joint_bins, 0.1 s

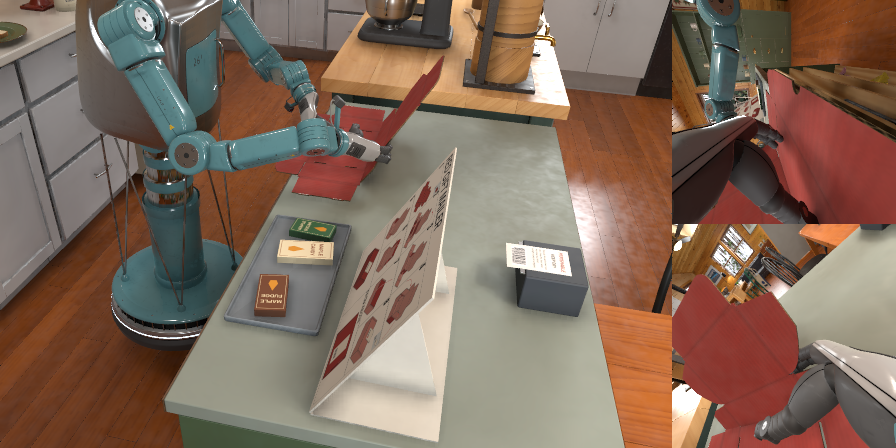R joints 38 15 -10 82 66 -62 57, 620 -106 89, 2 98 -19, 88 -11 -46, 77, tips 15 1 125, 21 94 125, 4 94 125. L joints 33 24 -52 114 19 -47 -45, 499 1 14, 78 -5 -63, 2 100 -5, 96, tips 14 14 122, 21 -106 123, 4 -106 125. Torso joints 261. Base. Camera 795 -1454 739, -15 82 -56, 98 21 4

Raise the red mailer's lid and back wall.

118 130 130 138 137 133 104 194 128 128 128 128 127 128 128 127 129 128 128 128 128 128 128 128 239 128 127 128 128 130 128 128 128 128 128 128 128 128
